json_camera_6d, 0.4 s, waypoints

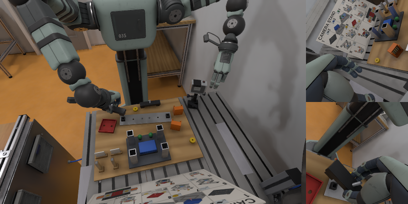R -164 25 631, 0 66 75, 33 -71 62, 21, tips 12 22 104, 20 55 105, 6 55 105, -8 34 49. L 244 -83 617, 2 66 75, 32 -72 62, 44, tips 12 -11 104, 20 -68 105, 5 -68 105, -8 -34 56. Base. Camera 635, 0 -66 -75
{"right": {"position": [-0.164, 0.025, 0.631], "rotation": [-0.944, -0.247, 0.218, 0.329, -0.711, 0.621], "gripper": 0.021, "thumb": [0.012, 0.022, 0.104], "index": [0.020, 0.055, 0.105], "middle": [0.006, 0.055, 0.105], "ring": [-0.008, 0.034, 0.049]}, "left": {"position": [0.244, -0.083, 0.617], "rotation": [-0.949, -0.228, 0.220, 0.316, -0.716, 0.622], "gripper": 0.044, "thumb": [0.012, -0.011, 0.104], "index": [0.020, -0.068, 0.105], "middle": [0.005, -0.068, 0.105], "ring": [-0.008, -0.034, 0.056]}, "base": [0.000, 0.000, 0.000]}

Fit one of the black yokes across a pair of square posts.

{"right": {"position": [-0.119, 0.075, 0.585], "rotation": [-0.576, -0.613, 0.541, 0.818, -0.437, 0.375], "gripper": 0.006, "thumb": [0.014, 0.041, 0.099], "index": [0.019, 0.045, 0.102], "middle": [0.005, 0.046, 0.101], "ring": [-0.008, 0.035, 0.047]}, "left": {"position": [0.245, -0.084, 0.617], "rotation": [-0.952, -0.219, 0.212, 0.304, -0.721, 0.623], "gripper": 0.045, "thumb": [0.012, -0.011, 0.104], "index": [0.020, -0.068, 0.105], "middle": [0.005, -0.068, 0.105], "ring": [-0.008, -0.034, 0.056]}, "base": [0.000, 0.000, 0.000]}
